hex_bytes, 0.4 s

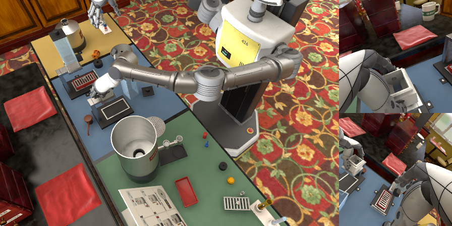R -277 686 924, 0 100 0, -79 0 -61, 104, tips 9 -10 133, 25 112 135, 7 113 135, -11 113 131. L -303 879 671, -17 95 27, 82 -1 57, 56, tips 13 -14 134, 26 -86 135, 7 -86 135, -11 -47 60. Base. Camera 1076, 0 85 53, 100 0 0

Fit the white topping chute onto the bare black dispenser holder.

8008008008008008000008008008008008008008008008008008008007E67FC8478008008009B68008008008058107FB800800800800800800800800800
